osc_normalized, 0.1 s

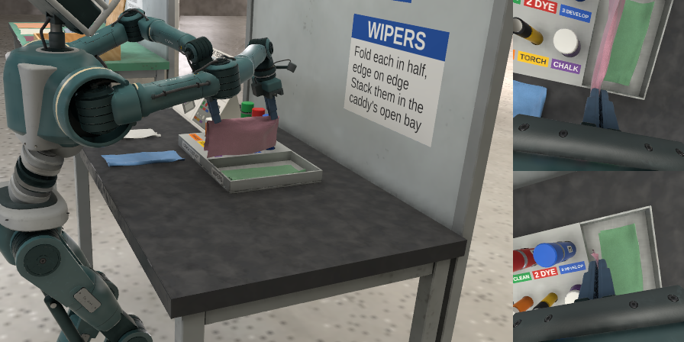R 645 -68 1038, 27 -3 -96, -13 -99 -1, 3. L 462 -40 1039, 28 -3 -96, -14 -99 -1, 2. Base. Camera -378 -1491 1500, 53 77 -35, 84 -55 5

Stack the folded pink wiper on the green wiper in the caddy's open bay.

[0.058, 0.000, -0.012, 0.000, 0.000, 0.000, 1.00, 0.057, 0.000, -0.012, 0.000, 0.000, 0.000, 1.00, 0.000, 0.000, 0.000]
